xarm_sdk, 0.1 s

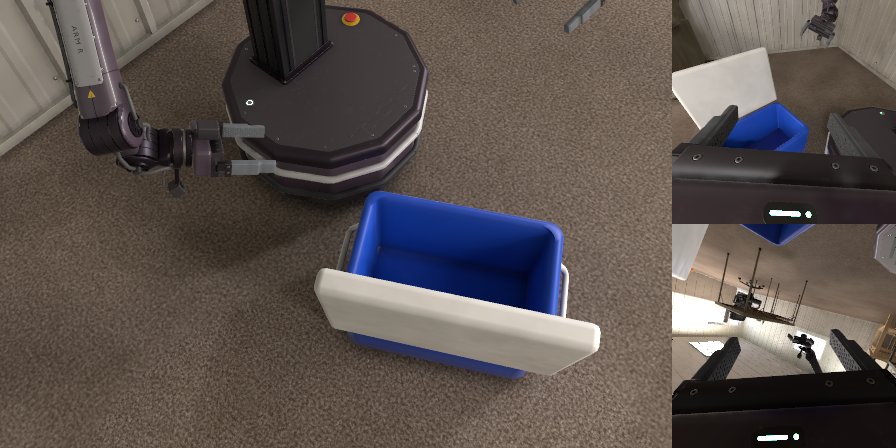R 249 -399 581, 59 76 -27, -79 49 -36, 110. L 460 117 649, -13 -94 -30, -98 18 -13, 110. Camera 818 -782 1478, -36 34 -87, 74 67 -4
right.set_servo_cartesian([248.6, -399.1, 581.4, -126.7, 63.0, -71.6])
right.set_gripper_position(850)
left.set_servo_cartesian([459.8, 117.2, 648.6, -156.6, -70.6, -122.5])
left.set_gripper_position(850)

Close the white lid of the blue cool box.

right.set_servo_cartesian([248.1, -399.4, 560.6, -126.7, 62.9, -71.6])
left.set_servo_cartesian([459.7, 117.8, 628.0, -156.3, -70.6, -122.7])
